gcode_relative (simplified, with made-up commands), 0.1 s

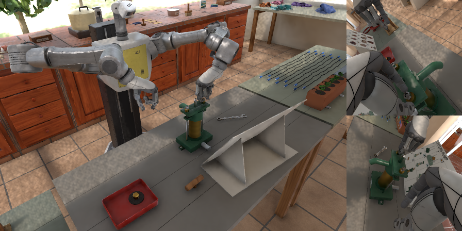R 596 -224 265, 0 0 -100, 51 86 0, 11, tips 15 31 134, 16 70 135, 7 47 80, -11 43 71. L 660 40 225, -1 2 -100, 10 99 2, 11, tips 16 -32 134, 16 -70 135, 7 -48 70, -11 -44 64. Base. Camera 1269 -652 765, -63 53 -57, 65 76 -3

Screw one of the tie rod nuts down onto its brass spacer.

T1 G91 G1 X0.0 Y0.0 Z0.0 A0.0 B0.0 C0.0 S11.3
T2 G91 G1 X-0.2 Y-0.4 Z-0.7 A0.2 B0.1 C11.1 S10.2
T2 M100 (index) -0.1 1.6 0.3
T2 M100 (middle) 0.1 0.7 5.4
T2 M100 (ring) -0.8 0.6 0.9
